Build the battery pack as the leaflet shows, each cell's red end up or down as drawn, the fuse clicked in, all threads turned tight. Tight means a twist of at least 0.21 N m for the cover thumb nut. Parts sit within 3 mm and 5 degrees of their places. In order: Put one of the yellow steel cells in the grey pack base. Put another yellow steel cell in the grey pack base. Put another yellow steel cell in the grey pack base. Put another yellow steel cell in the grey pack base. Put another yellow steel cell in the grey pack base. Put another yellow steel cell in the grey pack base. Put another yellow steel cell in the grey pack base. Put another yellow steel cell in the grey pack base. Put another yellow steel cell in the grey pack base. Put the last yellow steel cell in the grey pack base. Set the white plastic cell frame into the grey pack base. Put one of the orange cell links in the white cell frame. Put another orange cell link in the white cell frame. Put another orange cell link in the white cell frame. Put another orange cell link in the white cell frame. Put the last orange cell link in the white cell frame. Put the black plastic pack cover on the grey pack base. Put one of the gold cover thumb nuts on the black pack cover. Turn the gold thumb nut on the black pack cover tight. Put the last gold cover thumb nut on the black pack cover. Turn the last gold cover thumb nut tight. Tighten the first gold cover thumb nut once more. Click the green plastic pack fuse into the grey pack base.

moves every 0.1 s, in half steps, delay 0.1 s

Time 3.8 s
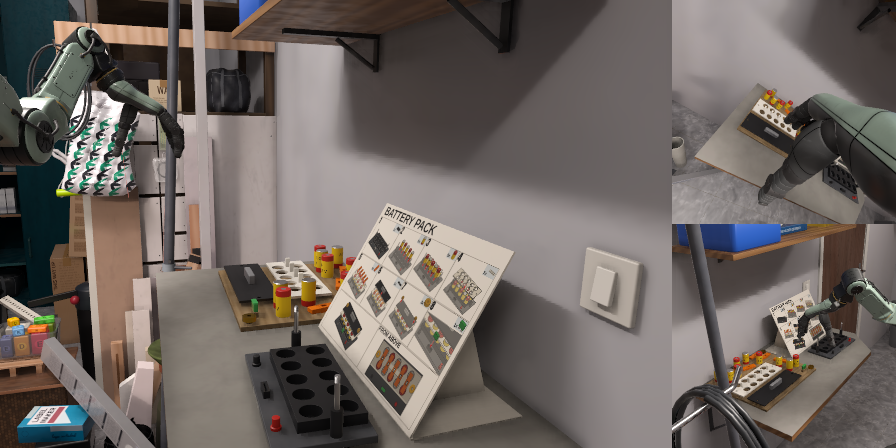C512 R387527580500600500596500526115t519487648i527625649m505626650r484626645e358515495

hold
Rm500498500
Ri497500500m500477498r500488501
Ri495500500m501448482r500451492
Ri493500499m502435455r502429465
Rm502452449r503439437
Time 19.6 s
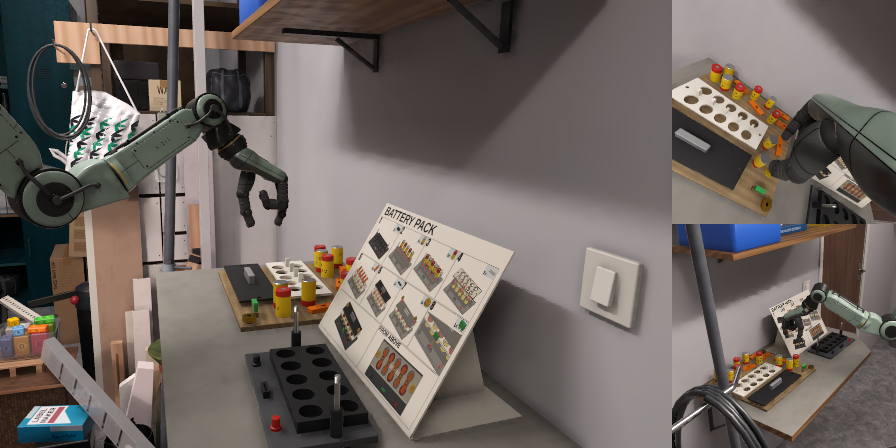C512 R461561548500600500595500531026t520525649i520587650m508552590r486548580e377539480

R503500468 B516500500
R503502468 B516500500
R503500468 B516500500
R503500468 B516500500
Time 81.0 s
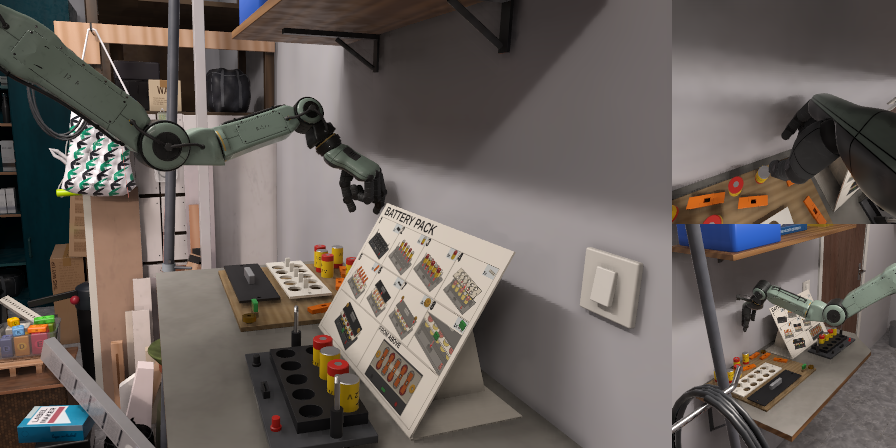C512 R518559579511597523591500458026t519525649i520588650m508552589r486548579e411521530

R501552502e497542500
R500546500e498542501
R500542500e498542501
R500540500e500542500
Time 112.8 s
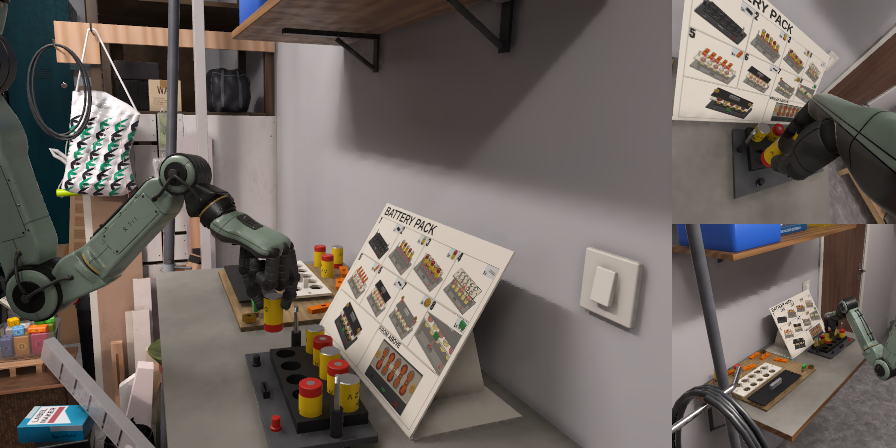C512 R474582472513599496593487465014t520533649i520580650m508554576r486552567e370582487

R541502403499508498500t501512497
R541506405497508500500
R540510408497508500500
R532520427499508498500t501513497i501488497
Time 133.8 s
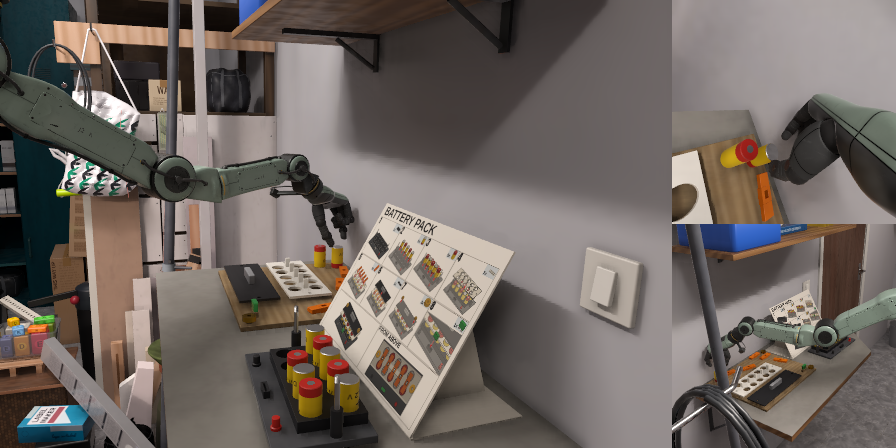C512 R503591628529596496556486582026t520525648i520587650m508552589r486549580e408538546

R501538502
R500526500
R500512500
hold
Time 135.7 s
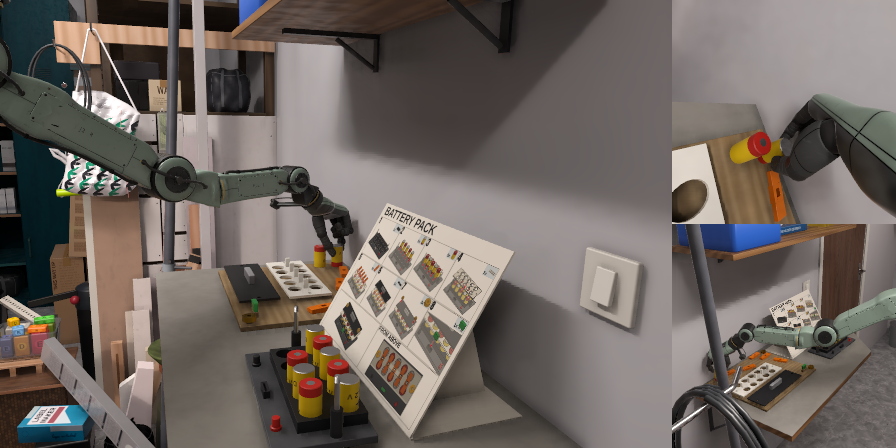C512 R503596627529596496556486582014t519533648i521578649m508553585r487549575e409538546

R493460442t502521494m500500496r500500497
R491474426500502500500t502520495i503481495m500500496r500501497
R488480413t502518495i503483495m500500496r500501497
R488482400498502501500t502517495i503484495m500500497r500501497
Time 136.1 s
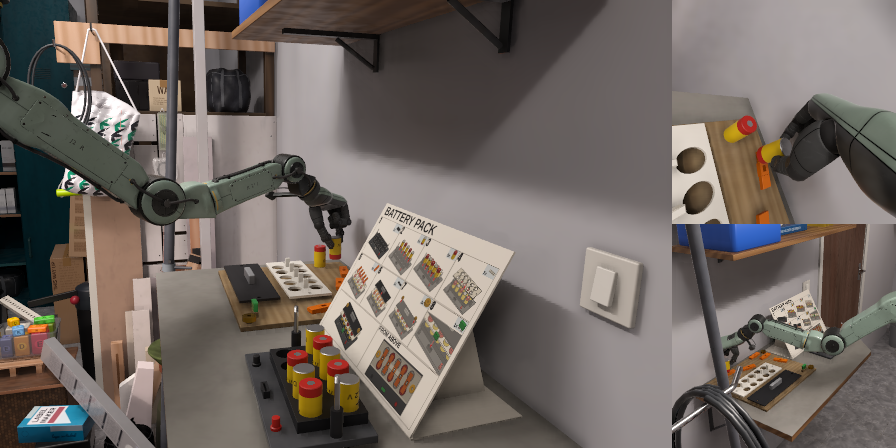C512 R501588614530595497556485581014t519533648i521578650m508553580r486549572e405550537

R487480391498504501500t502515496i502485496m500501497r500501497
R487480389i501486496
R487480389i501487496m500501498r500501498
R487480391498502501500t502514497r500501499
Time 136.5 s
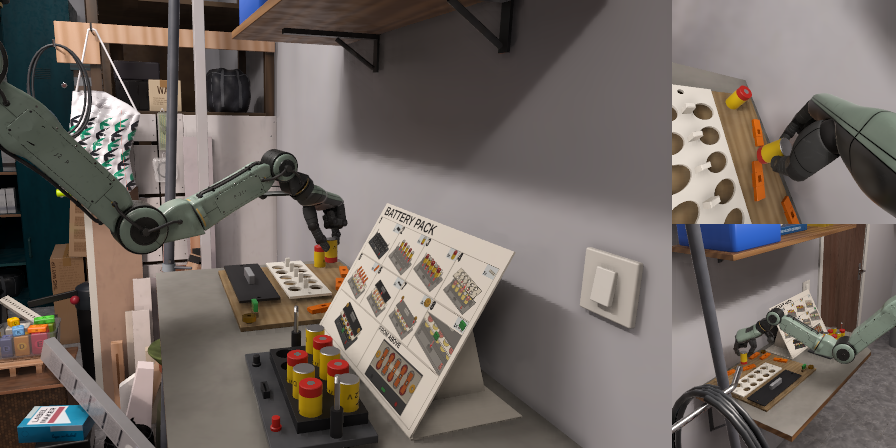C512 R498584591530595497557485580015t520532648i520578650m508554576r486551568e399562524

R487482391498504501500i502487497
R487482389t501515496
R487480389
R486480390498504504500
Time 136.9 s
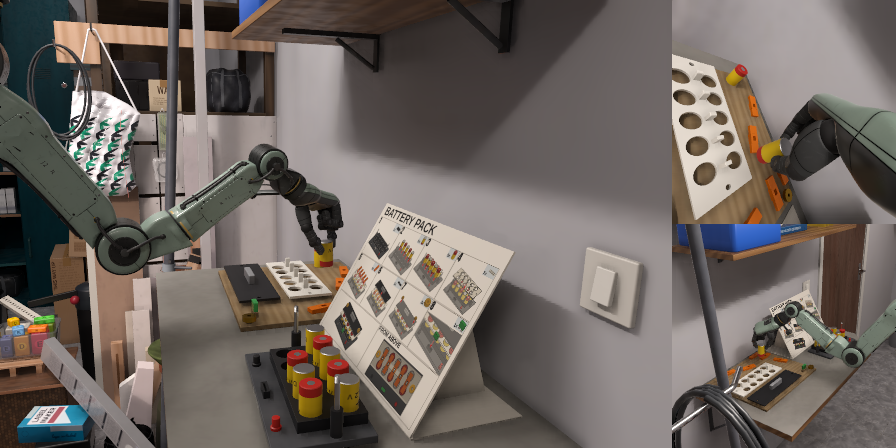C512 R495580567530595496559485580015t520532648i520579650m508554575r486551568e395569513

R486480390t501513497
R488480390498502501500i502488497
R488480390498502501500t501512497
R486480390498504501500
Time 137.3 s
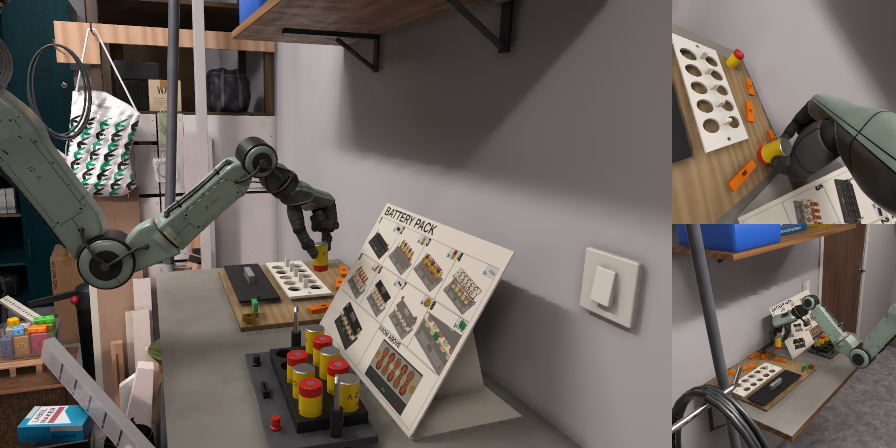C512 R492576543530595495560485579015t520533648i521579650m508554575r486551568e392573502

R486480390i501489497
R487480389
R488480390498502501500t501511497
R487480391500504503500t501512497
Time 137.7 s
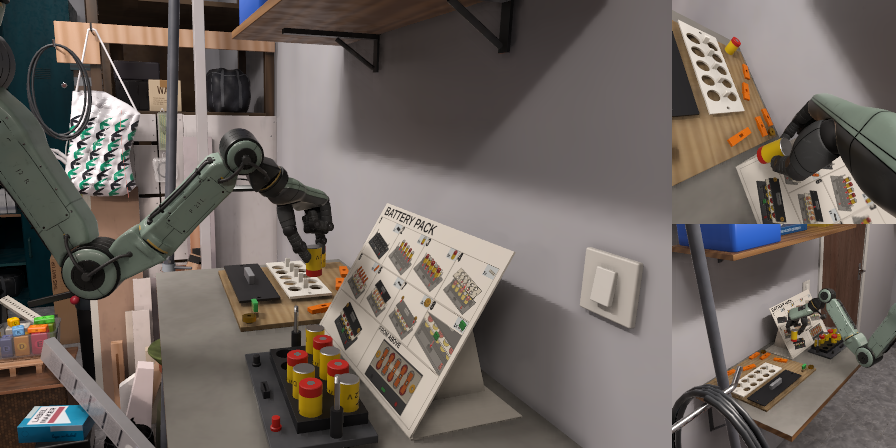C512 R489571519530595495561485578015t520533648i520579650m508554575r486551568e391574493

R486480390500504503500
R486480390t501513497i502488497
R487480389498502501500t501514497
R487478389498504501500
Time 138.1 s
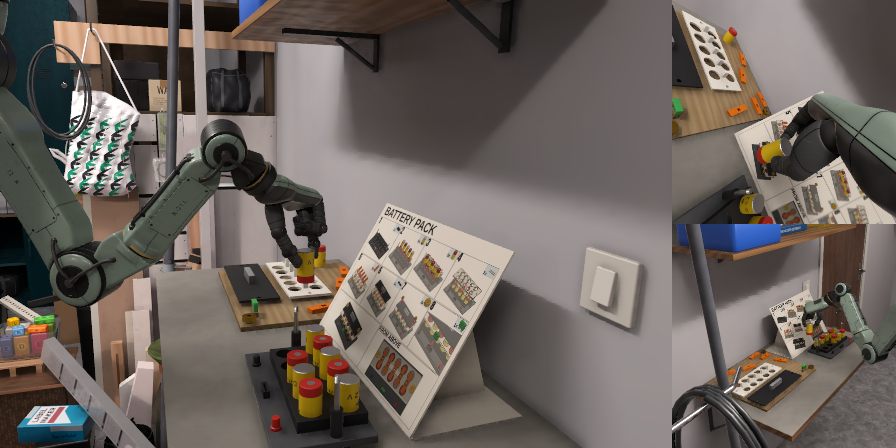C512 R485567495529596495563485577015t520532648i520579650m508554575r486551568e391574483

R486482390
R487486391t501513497
R489508405498502501500
R491534423t501512497i502489497
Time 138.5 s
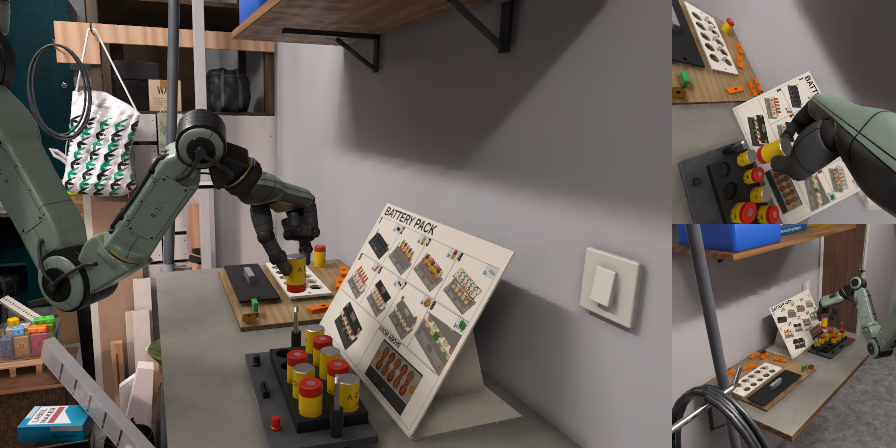C512 R483564472529595494564485576015t520533648i521579650m508554575r486551568e392572472

R493556452498502501500
R496566478i501489497
R498568494
R499566498
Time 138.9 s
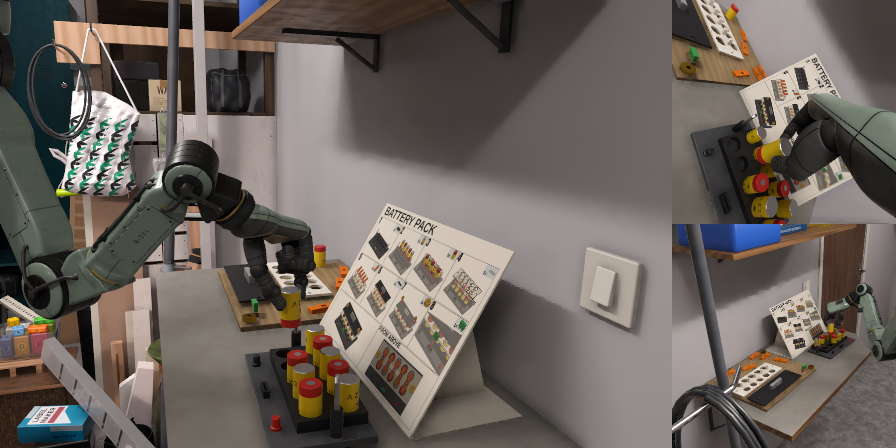C512 R481577463528596494565486575015t520532648i521579650m508554575r486551568e386574469

R499564498
R500558500
R500538500
hold
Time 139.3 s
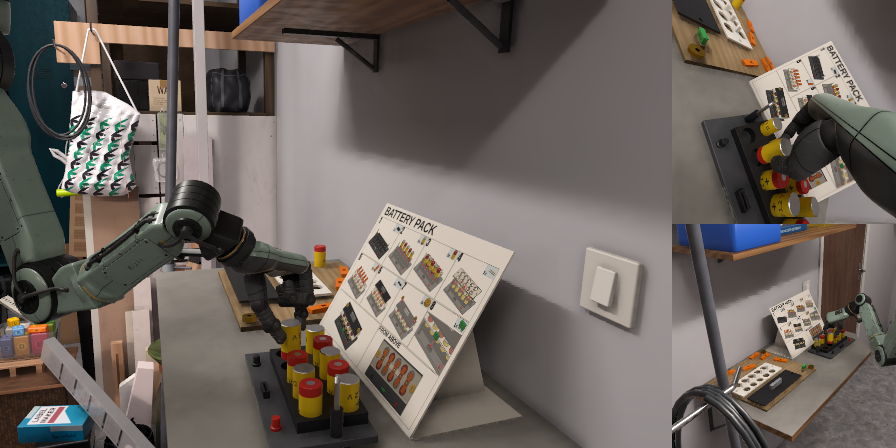C512 R481590462528596493565486575015t520532648i520579650m508554575r486551568e380577472

R498500501
hold
hold
R501502502498500501500
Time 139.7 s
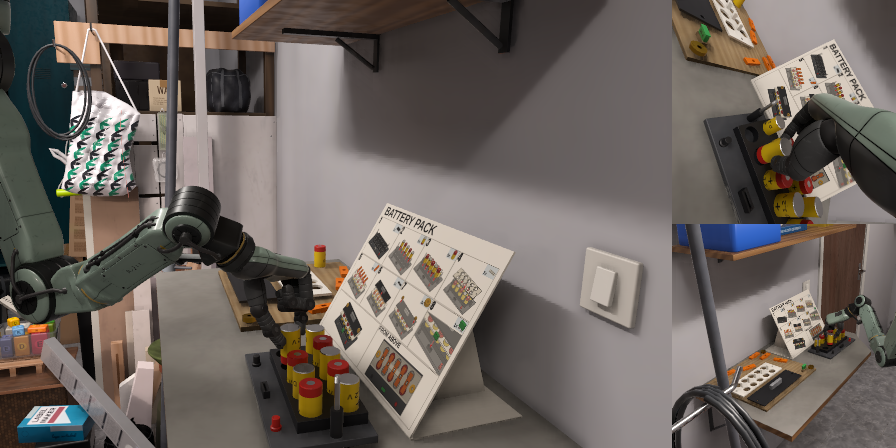C512 R481591462528596493565486575015t520533648i520579650m508554575r486551568e379578472

R503506500498500504500
R503506500498500504500
R500506500
R498506501
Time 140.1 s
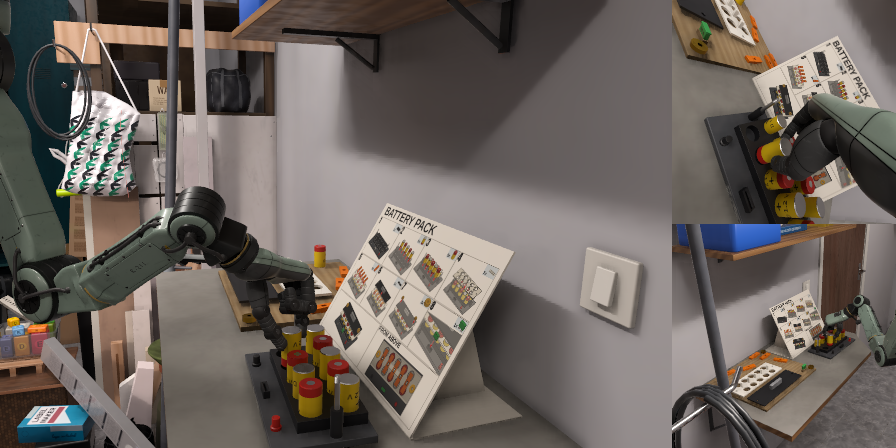C512 R482593462526596492565489575015t520533648i520579650m508554575r486551568e380577472

R498508501
R500510500
R500514500
R500516500
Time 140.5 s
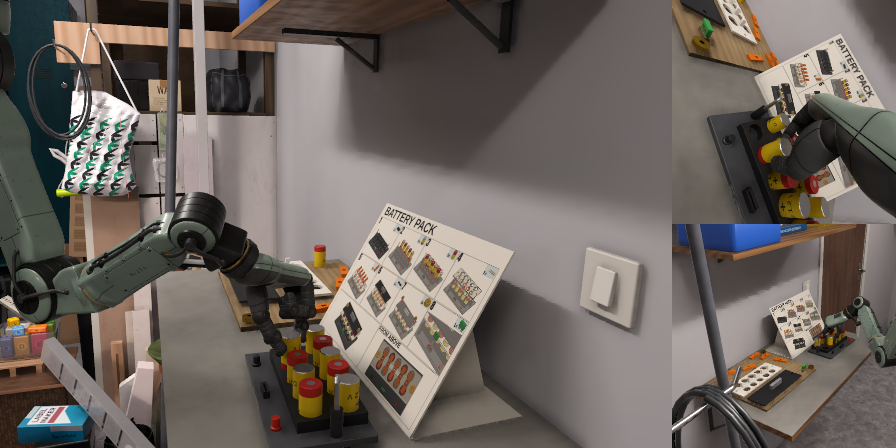C512 R482595463526596492565489575015t520533648i520579650m508554575r486551568e379578473

R499516498
hold
R498502501
hold
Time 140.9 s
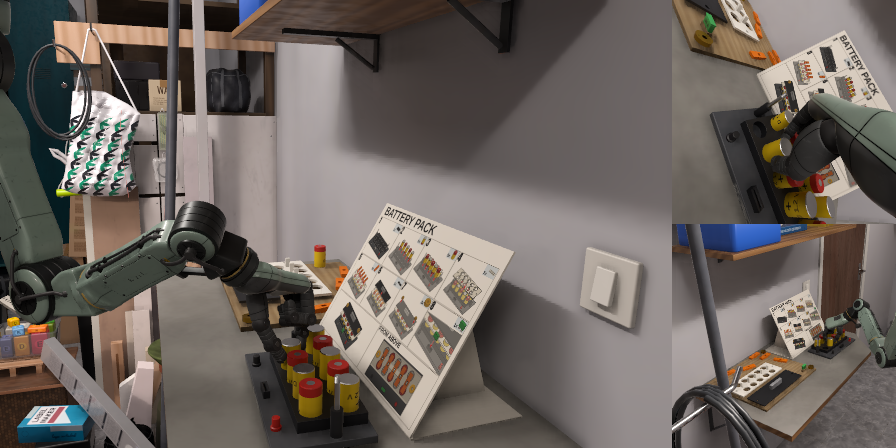C512 R482598462526596492565489575015t520533648i520579650m508554575r486551568e378578473

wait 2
Rt500506499i501494499
Rt501500500i500499500
Rt500499500i500501500
hold
Rt500499500i500501500
Ri500501500
Rt500495500i499505500m500500501r500500501
Rt500494500i499506500m500499506r500498506
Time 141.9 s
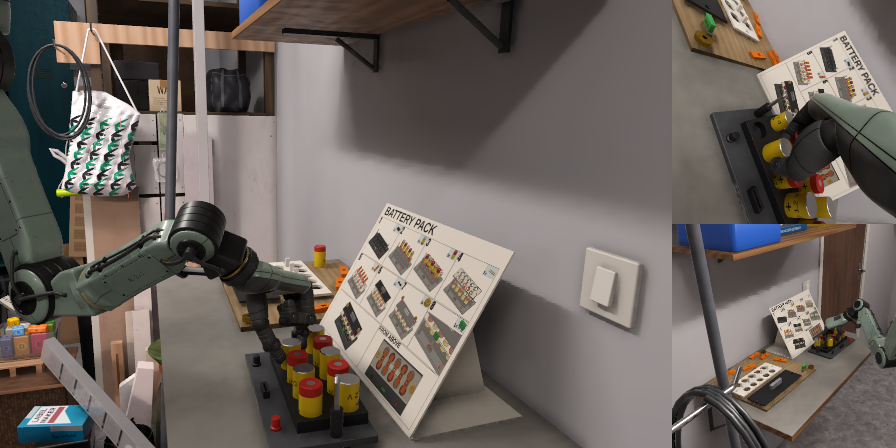C512 R481598463526596492565489575019t520530649i520581650m508554575r486551568e378578473

Rt500495500m500498509r500499506
Rt500498500m500498509r500499506
Rm500500504r500499506
Rm500500503r500499505
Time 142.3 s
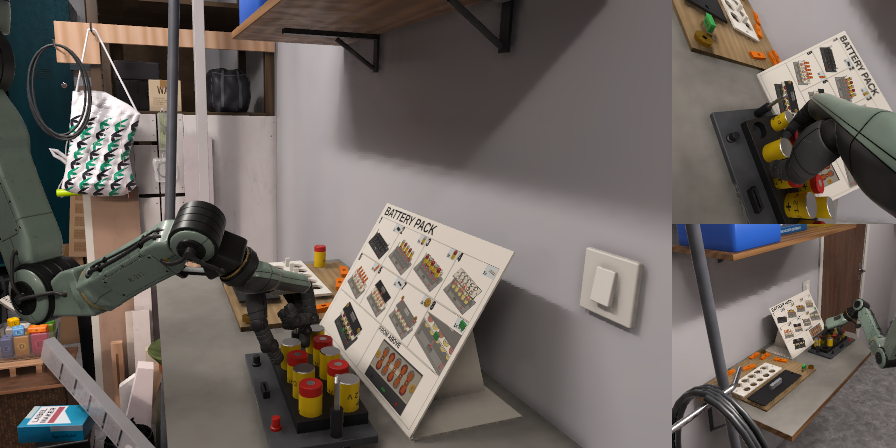C512 R481598463526596492565489575026t519525649i519587650m508552585r486550574e378578473

R500484500m500500503r500499504
R500458500m500500503
R501434507500502500500m500500503
R502420519501504502500m500501502r500500501
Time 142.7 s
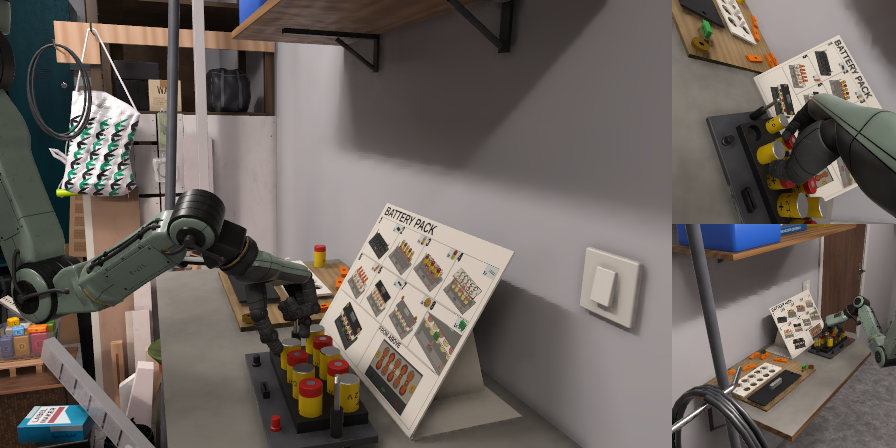C512 R481592463526596492565489575026t519525649i519588650m508552588r487549579e380578473

R503424540502506503500
R506440566505508504500
R506464586506512505500
R506484599508514507500
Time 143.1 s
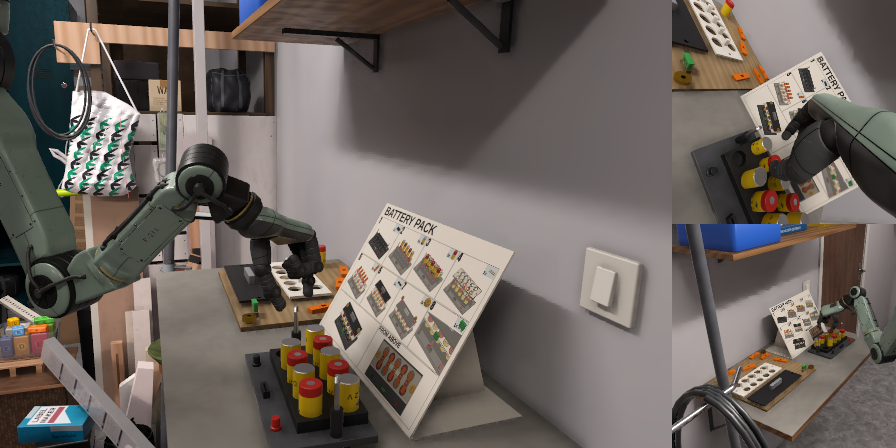C512 R482577474524597493570488571026t519525649i519588650m508552589r487549580e385575474

R505498605508514507500
R506502606508514507500
R508502605508514504500
R507502604508514504500
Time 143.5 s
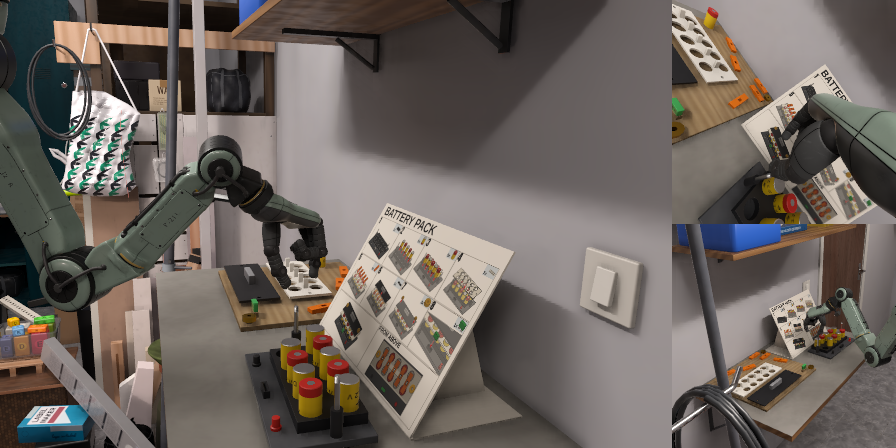C512 R484576497518598495578489562026t519525649i519588650m508552589r487549580e386576483

R505504605508516504500
R505504605508516504500
R505504605510514503500
R505502605510514503500
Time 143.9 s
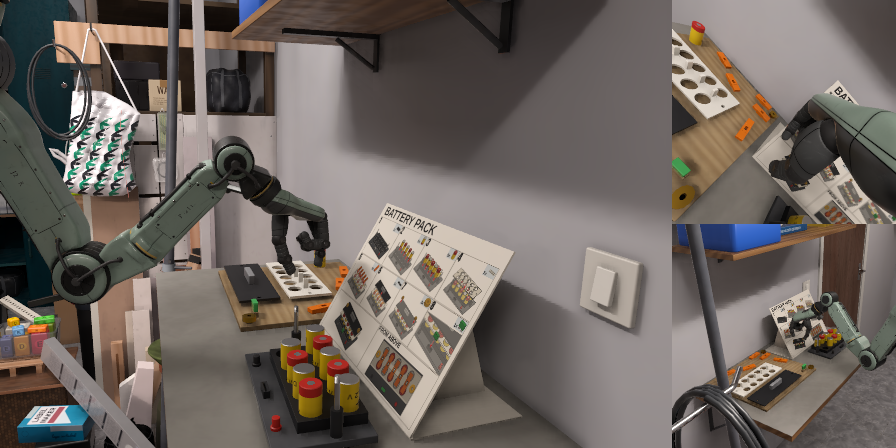C512 R485577520514599499585489551026t519525649i519588650m508552589r487549580e386576492

R506502606510514503500
R505502605510514503500
R507502604510514503500
R507502604510514503500
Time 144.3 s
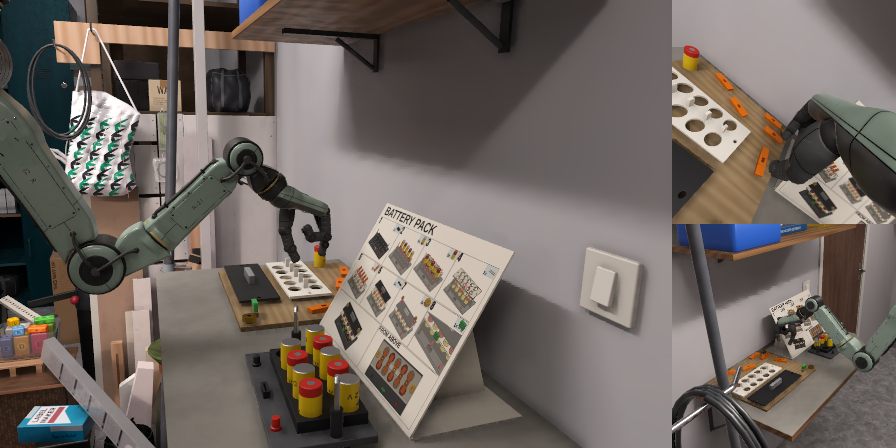C512 R486578544511599505591488540026t519525649i519588650m508552589r487549580e387575502

R505504605510514503500
R505504605510516500500
R505502605510516500500
R504502603510514500500
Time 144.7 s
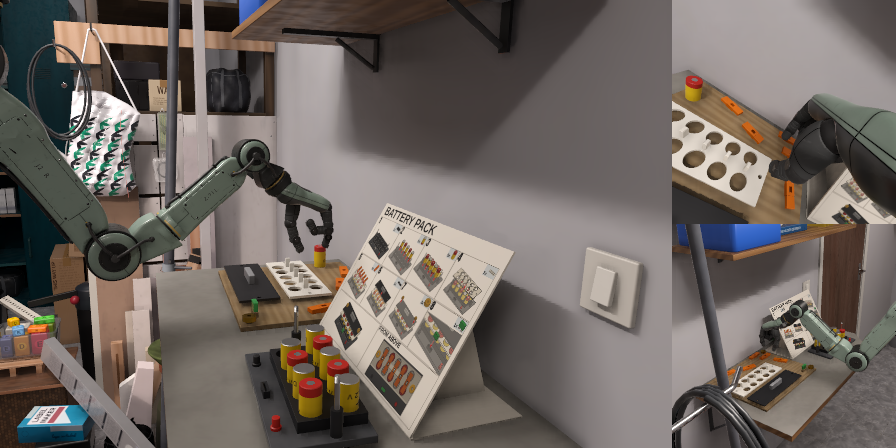C512 R487579567510599510595487528026t519525649i519588650m508552589r487549580e390572512

R504504603510514500500
R507504604510514500500
R507502604510514500500
R505502605510514500500
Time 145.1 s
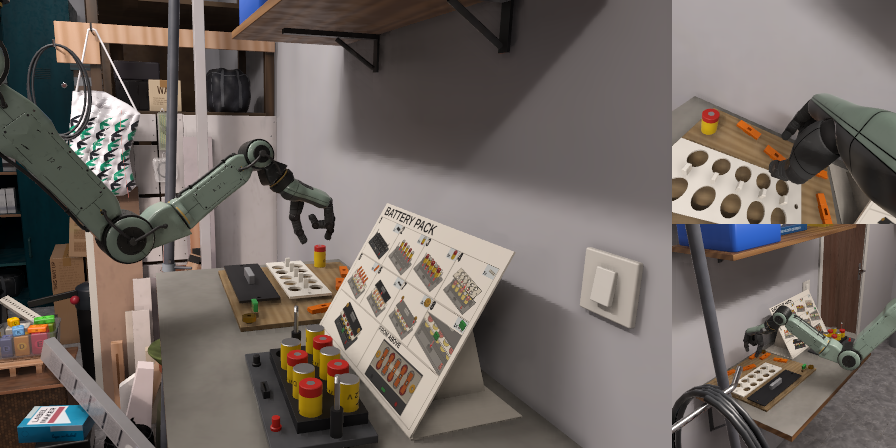C512 R489579590510598516598487517026t519525649i519588650m508552589r487549580e392566524

R505502605510516500500
R506502602510516500500
R504506600512514499500
R506512599510514497500
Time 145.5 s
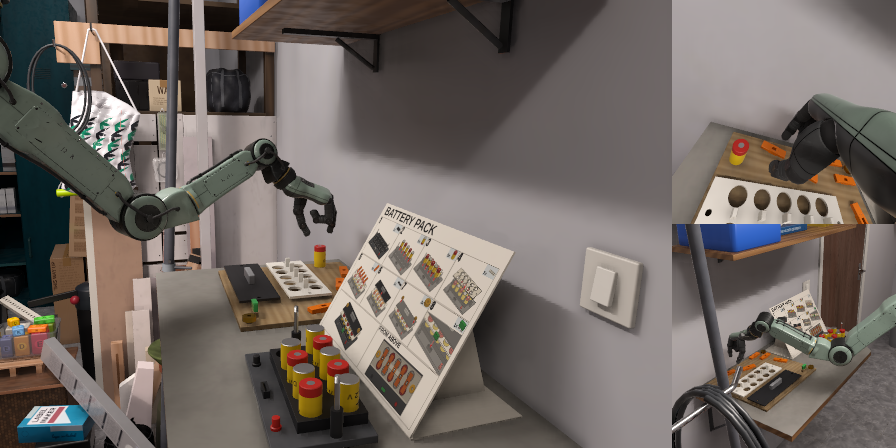C512 R490580614512597522599487505026t519525649i519588650m508552589r487549580e395558537

R504524578507512499500
R501540544504506499500
R502540516
R501520502
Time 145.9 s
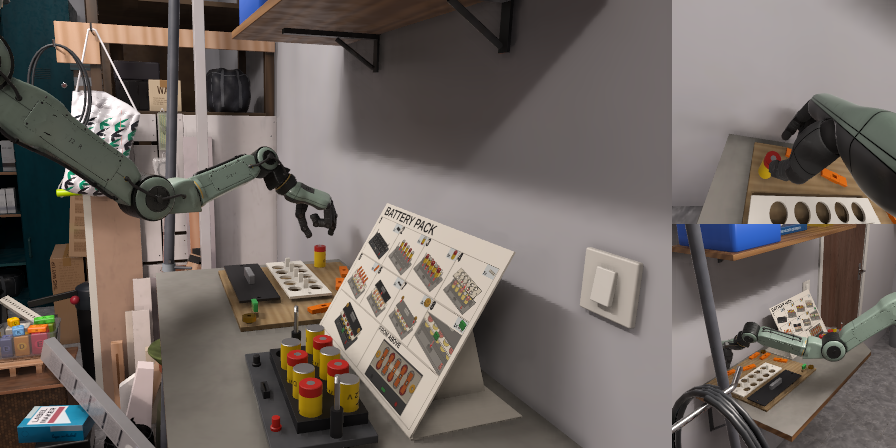C512 R490587628514596525599487497026t519525649i519588650m508552589r487549580e396549547

hold
hold
hold
hold
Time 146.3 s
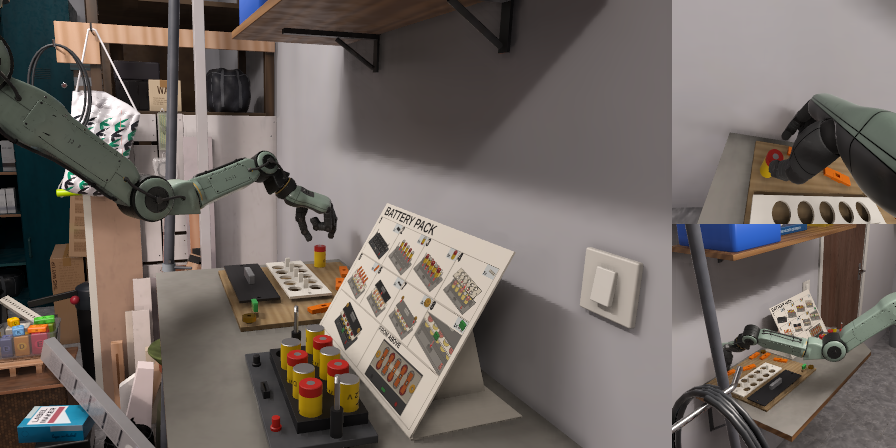C512 R490588628514596525599486497026t519525649i519588650m508552589r487549580e395550547

R502520499
R502540499
R500546500
R500538500
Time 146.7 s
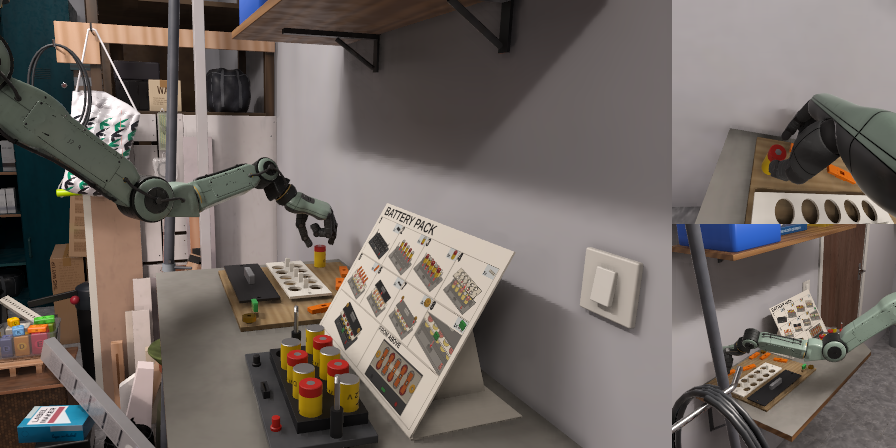C512 R491594628514596525599486497026t519525649i519588650m508552589r487549580e395550547

R500526500
R499514498
R500504500
hold
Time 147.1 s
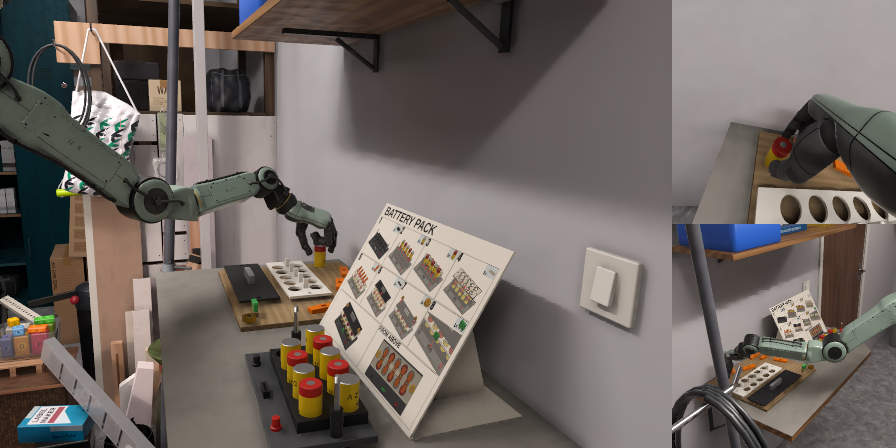C512 R491599628514596525599486497026t519525649i519588650m508552589r487549580e395550546

R500500500
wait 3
Rt500504500i500496500
Rt500505500i501494500
Rt500505500
Rt500504500i501494500
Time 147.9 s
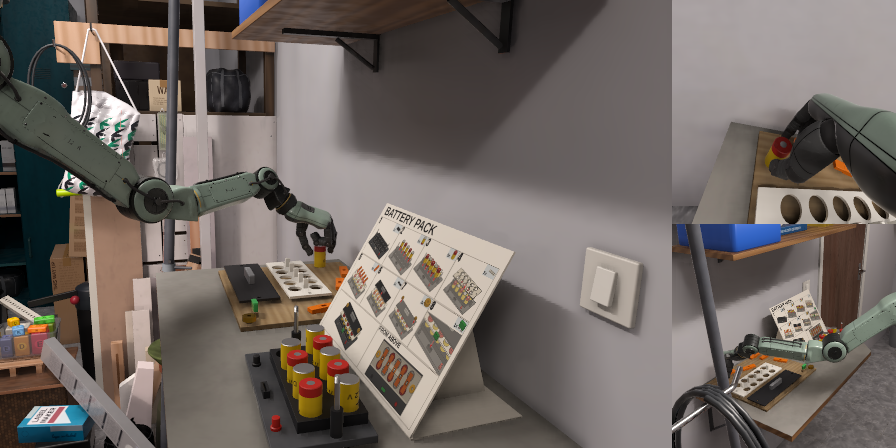C512 R491599628514596525599486497022t520528649i520585650m508552589r487549580e395550546

Rt500504500i500495500
Rt500504500
Rt500504499i500495499
Rt501513497i502487496m500500497r500500497
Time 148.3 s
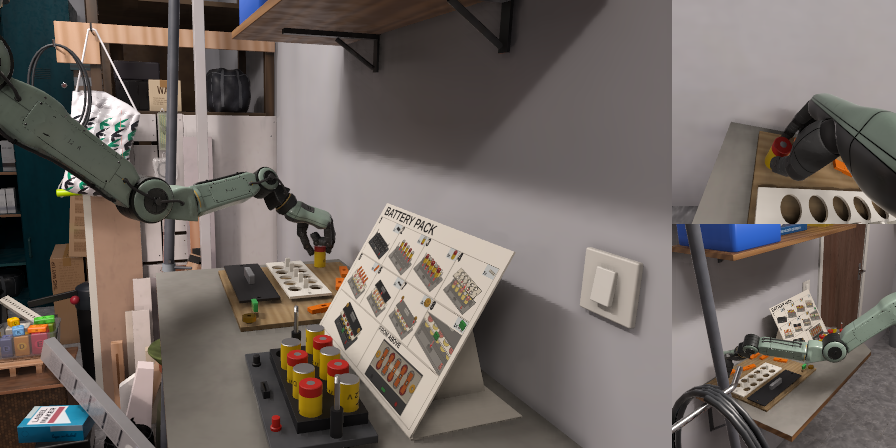C512 R491599628514596525599486497016t520531649i520580651m508552589r487549580e395550546

R501486494t501518495i503481494m500500496r500500496
R499460486500502500500t501515496i502485496
R497448464502504499500t501516496i502485496m500500496r500500497
R494458434500504500500t501515496i502486496m500500496r500500497
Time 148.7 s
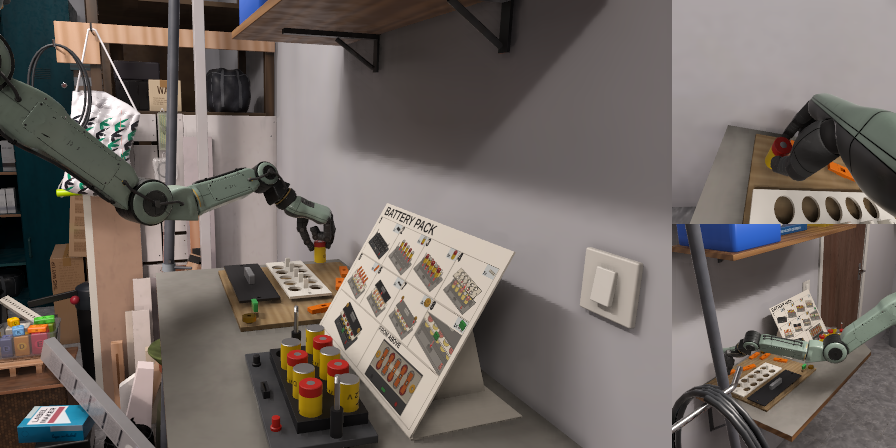C512 R491593626515596525599486496014t519532649i520578650m508552586r487549576e395552545

R493470412501506502500m500500496r500500497
R493474402501506502500t501514497i502487497m500500496r500501497
R492478398500506500500t501513497m500500496r500501497
R492480398498506501500r500501497
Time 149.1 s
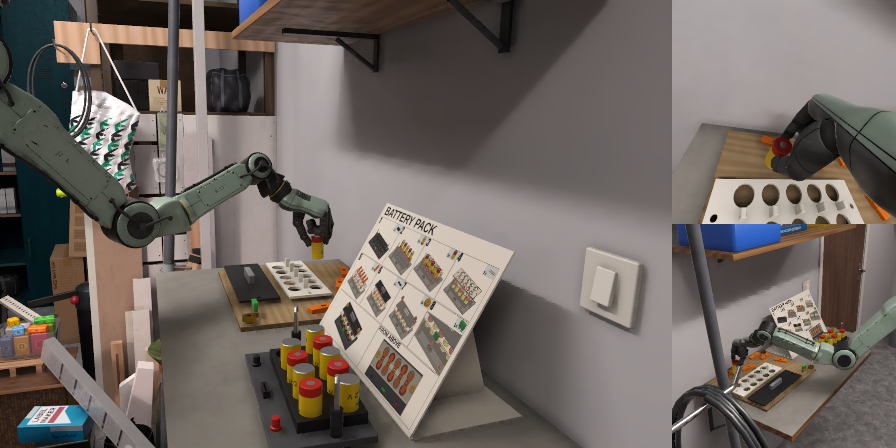C512 R489587607516595526599486492014t519532649i520578650m508553580r487549572e391561535

R492480398498506501500t502512497i502488497m500500497r500501497
R493480396498506501500t501511497i501490497m500501497r500501497
R492480395498508501500t501510498
R492480395498508501500i501491498r500501498
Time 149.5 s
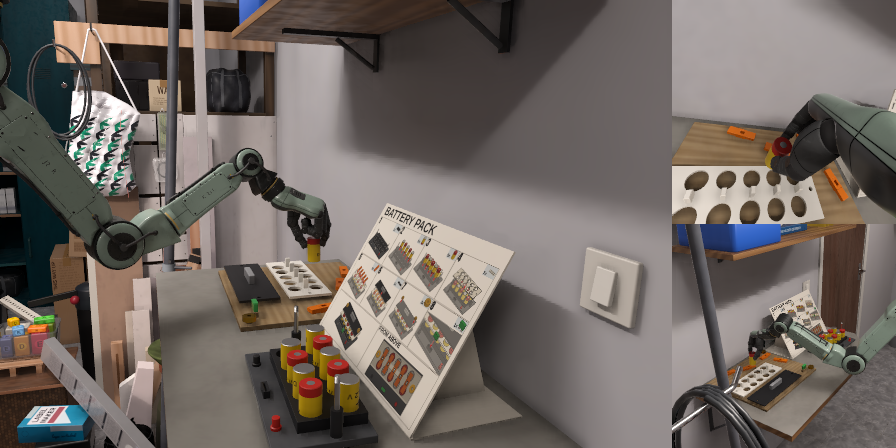C512 R487582584517595525598486487015t519532649i520578650m508553576r486551569e387570523

R492480395498506501500t501512498i501490498
R493480396500506500500t502513497i502489497
R493480396500508500500
R490480396498508501500t501510498i501490498
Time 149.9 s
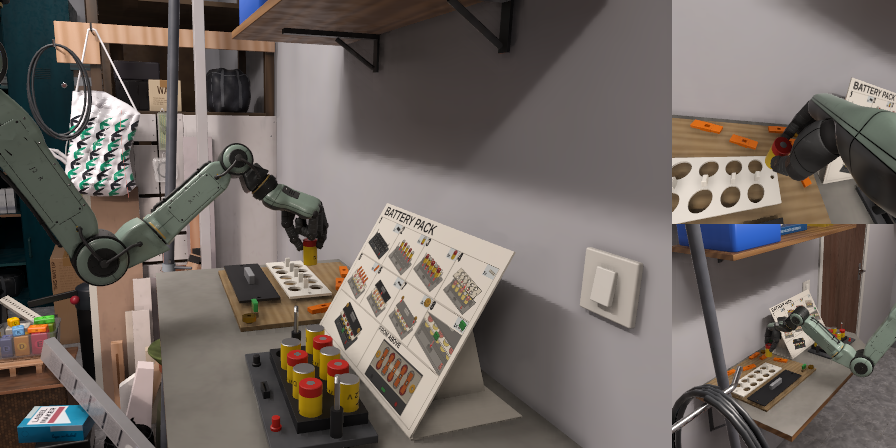C512 R485578561518595524597486482015t520532649i520578650m508554576r486551567e383575513

R492478398498506501500
R493480396498506501500
R492480395498508501500t501509498i502491498
R492480395498508501500t501507498i501493498
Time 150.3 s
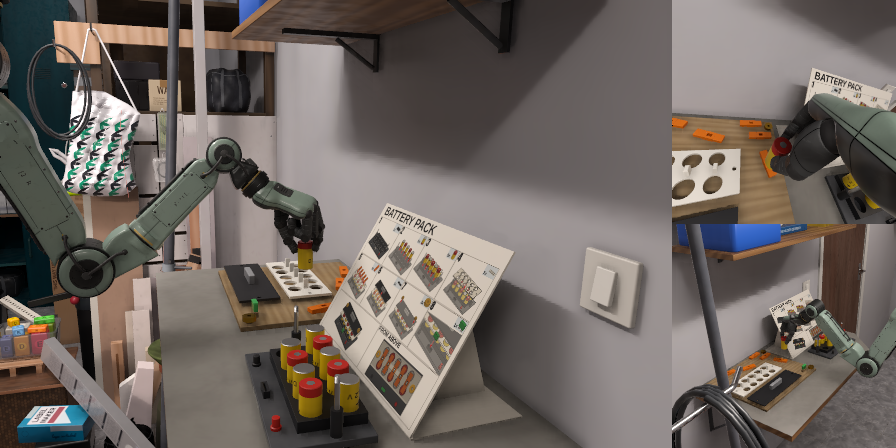C512 R483574539519596523596486477015t520532649i520579650m508554576r486551567e380578504

R493478396500506500500t501506498i501494498m500500501r500500501
R492478398500506500500t500506499i500495499m500500502r500500502
R492480398498508501500t501508498i501493498
R492480398498508501500t501512497i502489497
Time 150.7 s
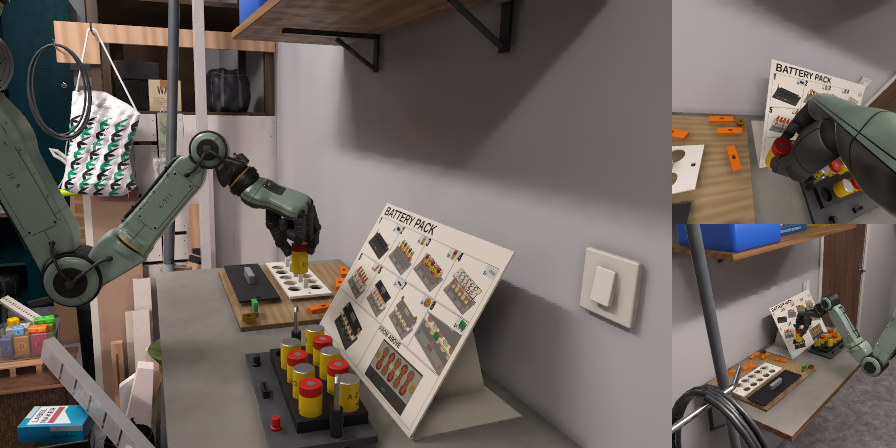C512 R482569516520595522595486473016t520531649i520579650m508554577r486551568e379579497

R492478398498506501500t501513497i502487497
R492478398498506501500t501514497i502487497m500500499r500500499
R492482398499506498500t502515496i502486496
R491490401499508498500t502514497
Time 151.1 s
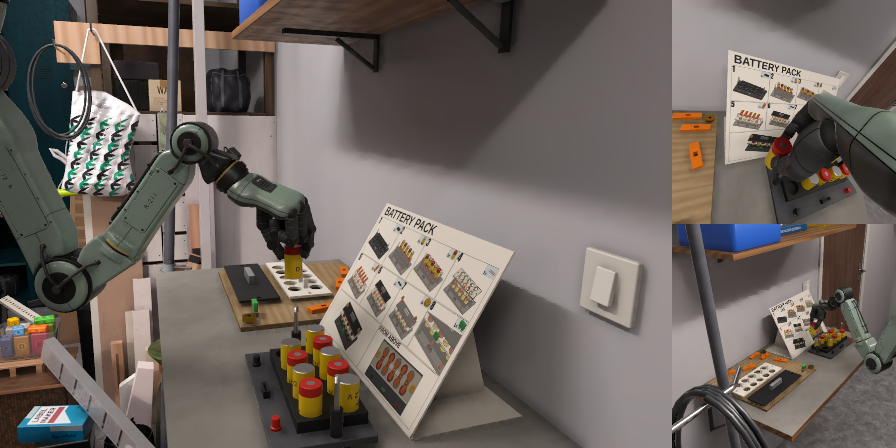C512 R480565493521596521594486468015t520532648i521578650m508554577r486551569e380579489

R491506411t501513497i501488497r500500499
R495530431498504501500m500501499
R496552452498504501500t501513497
R499562476i502489497
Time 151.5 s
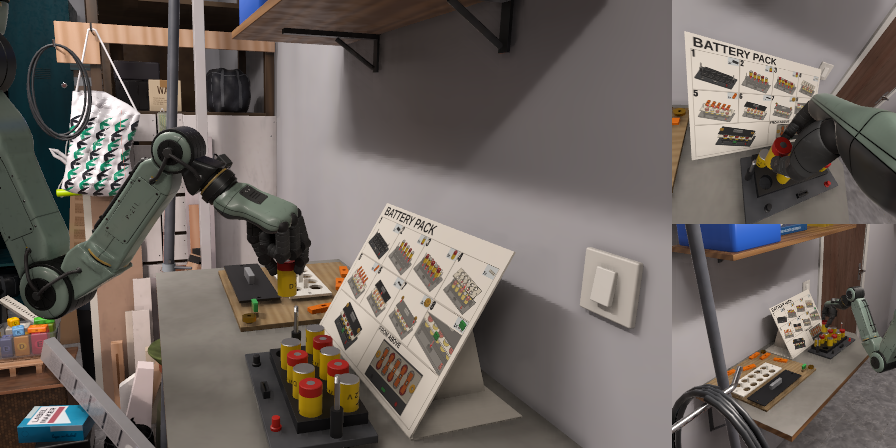C512 R479569475522596520593486465015t519532648i520578650m508554576r486551567e378580483

R499564493t502511497
R497564500t501511498
R498564501i501490498
R500558500t501512497i501489497
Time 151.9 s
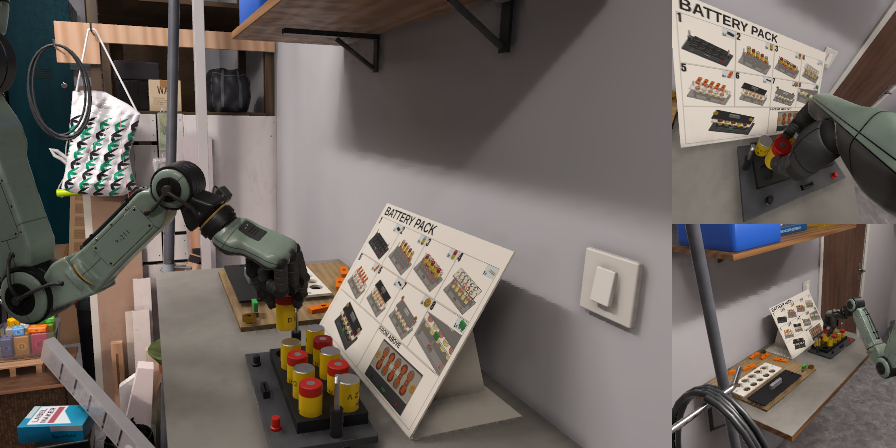C512 R478583473522596519592486464016t520531649i521578650m508554576r486551567e369582484

R498546501
R498522501t501511498i501490498
R500504500t501510498
Rt501511498
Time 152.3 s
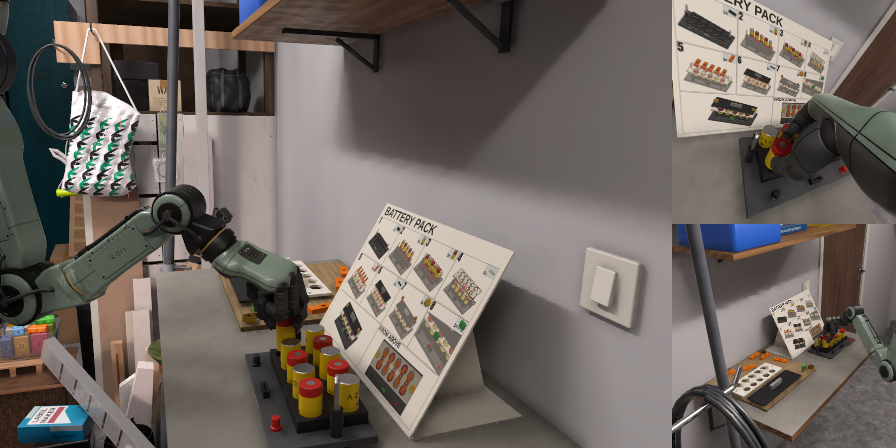C512 R478591473522596519592486464016t520532649i520578650m508554576r486551567e363584485

Rt501509498i501491498
Rt501508498i501492498
Rt501507499i501493498
Rt501506499i501494498m500499501r500500501
Rm500499502
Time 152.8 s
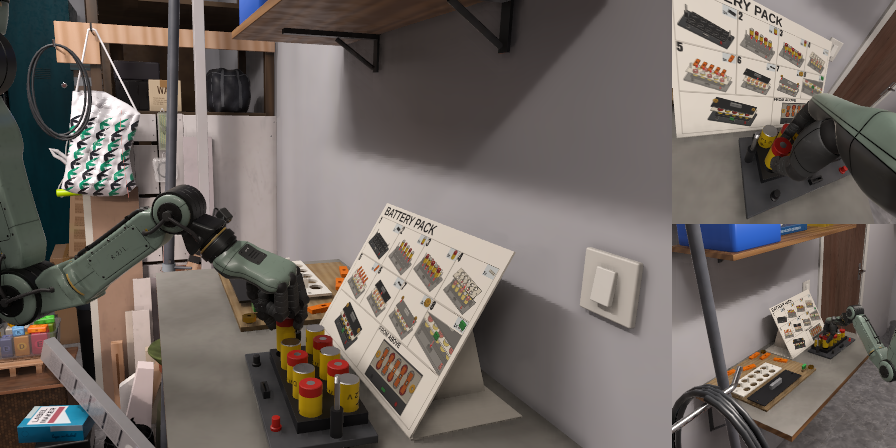C512 R478591473522596519592486464016t520531649i520578650m508554576r486551567e363584485

R500500500t501508498i501494498
R500504500503500500500t501511498i501492498
R499508498504500502500t501513497i502489497m500500499
R499508498t501515497i502486497
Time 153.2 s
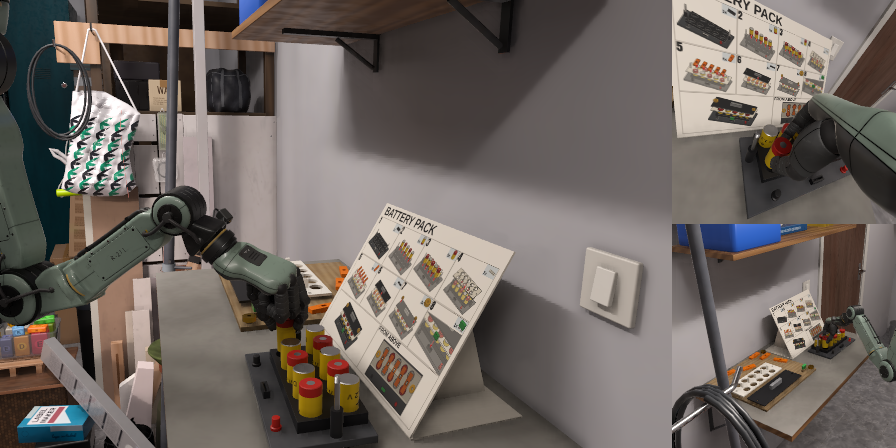C512 R478592473522595520592487464015t520532649i520579650m508553577r486551568e363584485

R500506500m500501499r500500499
R500506500t501514497i502487497
R500508500t501512497i502488497
R500512500t501509498i501491498
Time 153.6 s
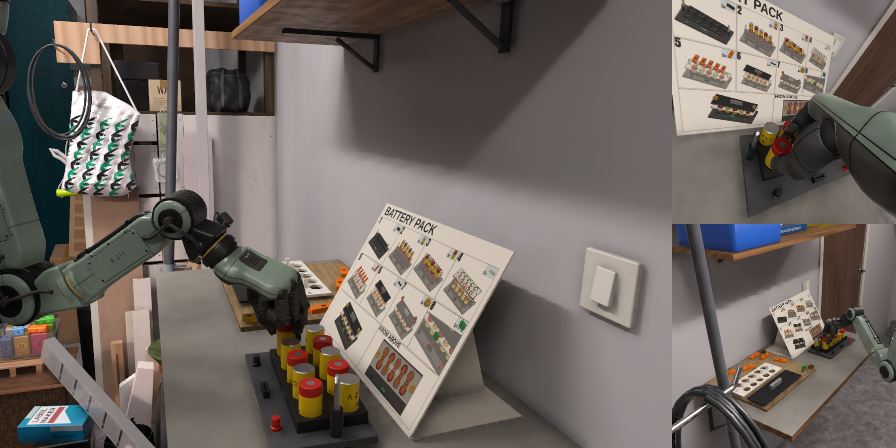C512 R478594473521596521592488464015t520532649i521578650m508554576r486551567e363584485

R500518500t501508498i501492498
R500518500t501507498i501493498
R500514500t501506498i501494498r500500501
Rm500499501
